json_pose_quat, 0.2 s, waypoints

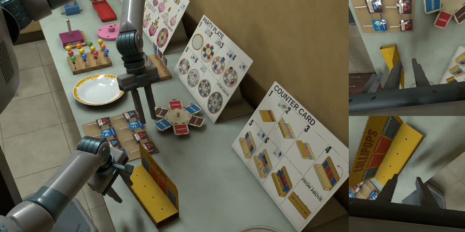R 519 -131 97, 14 29 -95, -35 -88 -32, 52. L 555 101 205, 24 -28 -93, 76 65 1, 30. Base. Camera 814 -899 1091, -13 75 -65, 99 16 -1
{"right": {"position": [0.519, -0.131, 0.097], "rotation": [0.156, -0.968, 0.190, -0.044], "gripper": 0.052}, "left": {"position": [0.555, 0.101, 0.205], "rotation": [0.169, 0.414, 0.891, -0.076], "gripper": 0.030}, "base": [0.000, 0.000, 0.000]}

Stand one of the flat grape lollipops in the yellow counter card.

{"right": {"position": [0.515, -0.135, 0.096], "rotation": [0.161, -0.975, 0.099, -0.112], "gripper": 0.057}, "left": {"position": [0.541, 0.171, 0.196], "rotation": [0.169, 0.423, 0.886, -0.080]}}
